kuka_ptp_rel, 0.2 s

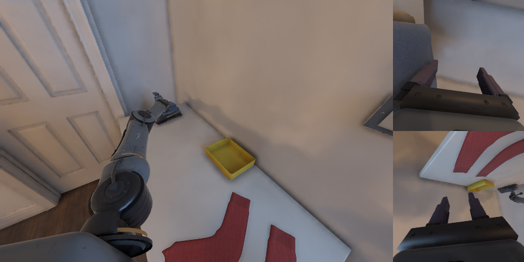R joints 87 49 -78 121 -44 3 92, 476 -4 172, 24 78 -57, -95 30 0, 46. L joints 91 98 -123 31 -16 -37 42, 27 1114 148, -35 93 -12, -5 11 99, 94. Torso joints 282. Base. Head 80 38. Camera 175 85 598, 14 78 -62, 98 -17 0

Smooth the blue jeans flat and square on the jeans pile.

R: PTP_REL {A1 0.03, A2 -0.05, A3 0.00, A4 -0.12, A5 -0.01, A6 0.05, A7 -0.06}
L: PTP_REL {A1 1.29, A2 -1.01, A3 -3.63, A4 -1.29, A5 -0.97, A6 0.62, A7 2.92}
